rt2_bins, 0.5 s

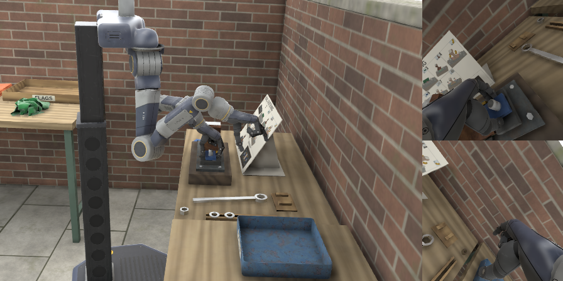R 423 -437 290, 34 -23 -91, 94 4 34, 53, tips 15 0 124, 15 93 126, 6 43 74, -10 41 66, -21 39 60. L 372 -75 100, 0 2 -100, -98 21 0, 41, tips 16 -17 125, 25 -73 125, 6 -73 125, -10 -43 56, -22 -42 51. Base. Camera -83 -1739 820, 25 90 -36, 97 -25 5

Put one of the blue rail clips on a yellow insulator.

0 128 128 128 128 128 128 114 128 128 128 128 128 128 128 128 128 128 128 128 128 128 128 128 128 128 128 128 128 87 127 140 128 127 114 128 128 118 129 128 130 131 128 128 130 128 128 128
